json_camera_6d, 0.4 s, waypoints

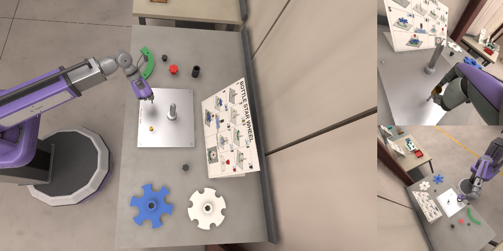R -190 -150 1041, 7 23 97, 51 83 -23, 0, tips 15 34 122, 16 63 122, 7 32 70, -8 28 65, -17 31 56. Base. Camera 1054, 12 -32 -94
{"arm": {"position": [-0.190, -0.150, 1.041], "rotation": [0.856, -0.514, 0.057, 0.512, 0.826, -0.235], "gripper": 0.000, "thumb": [0.015, 0.034, 0.122], "index": [0.016, 0.063, 0.122], "middle": [0.007, 0.032, 0.070], "ring": [-0.008, 0.028, 0.065], "little": [-0.017, 0.031, 0.056]}, "base": [0.000, 0.000, 0.000]}

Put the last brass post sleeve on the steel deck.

{"arm": {"position": [-0.193, -0.143, 1.064], "rotation": [0.856, -0.514, 0.057, 0.512, 0.826, -0.235], "gripper": 0.000, "thumb": [0.016, 0.041, 0.119], "index": [0.017, 0.055, 0.120], "middle": [0.007, 0.032, 0.070], "ring": [-0.008, 0.028, 0.064], "little": [-0.016, 0.031, 0.057]}, "base": [0.000, 0.000, 0.000]}
